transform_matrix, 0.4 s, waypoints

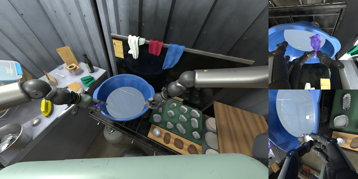R 456 -138 954, 13 38 -92, -32 -86 -40, 0, tips 0 -7 144, 23 1 145, 0 9 147, -23 0 145. L 470 253 996, 42 -28 -87, 56 83 1, 0, tips 0 17 145, 23 -77 145, 0 0 146, -23 -78 145. Base. Head -2 50. Camera 131 -2 1524, 64 -2 -77, -3 -100 0
right matrix: 0.938 -0.319 0.131 0.456 -0.345 -0.858 0.381 -0.138 -0.009 -0.403 -0.915 0.954; gripper: 0.000; thumb: 0.000 -0.007 0.144; index: 0.023 0.001 0.145; middle: 0.000 0.009 0.147; ring: -0.023 0.000 0.145
left matrix: -0.712 0.564 0.418 0.470 0.492 0.826 -0.277 0.253 -0.501 0.009 -0.865 0.996; gripper: 0.000; thumb: 0.000 0.017 0.145; index: 0.023 -0.077 0.145; middle: 0.000 0.000 0.146; ring: -0.023 -0.078 0.145
base: 0.000 0.000 0.000
head: -0.033 0.874

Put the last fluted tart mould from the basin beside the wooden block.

right matrix: 0.938 -0.320 0.132 0.457 -0.346 -0.857 0.382 -0.138 -0.009 -0.404 -0.915 0.955; thumb: 0.000 0.004 0.139; index: 0.023 -0.002 0.144; middle: 0.000 0.002 0.143; ring: -0.023 -0.004 0.143
left matrix: -0.717 0.556 0.421 0.470 0.485 0.831 -0.272 0.253 -0.501 0.009 -0.866 0.997; thumb: 0.000 0.002 0.139; middle: 0.000 0.020 0.135; ring: -0.023 -0.077 0.145
base: 0.000 0.000 -0.113
